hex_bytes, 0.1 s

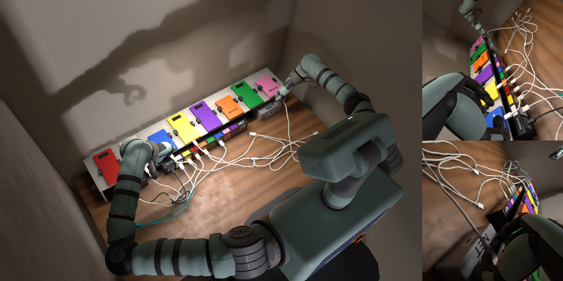R 329 1178 982, -18 97 17, -77 -3 -63, 3, tips 17 27 90, 15 48 92, 6 37 53. L -133 1031 584, -6 100 6, -66 0 -75, 9, tips 15 -24 90, 14 -55 92, 5 -36 62. Base. Camera 2074, 2 84 54, 100 -2 0

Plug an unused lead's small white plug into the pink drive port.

800800800800800800FFF800800800800800800800800800800800800800800800E2E800800800800800800800800800800800800
